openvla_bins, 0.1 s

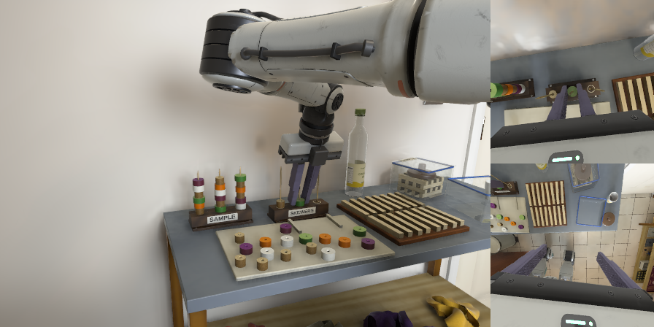R 521 -131 638, 1 96 26, 99 -4 13, 128. L 127 81 832, -10 83 56, 95 -9 30, 23. Base. Camera 343, -1 -96 -26

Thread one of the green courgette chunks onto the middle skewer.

128 128 128 128 128 128 255 128 125 128 129 128 128 37 128 128 128
